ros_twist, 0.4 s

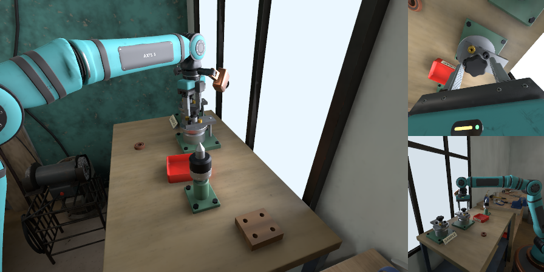R 485 642 132, 0 0 -100, 47 88 -1, 60. Camera 602 -98 437, -9 87 -49, 100 9 -1

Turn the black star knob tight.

twist: {linear: {x: 0.000, y: 0.000, z: 0.000}, angular: {x: -0.01, y: 0.00, z: 1.98}}
gripper: {position: 0.060}
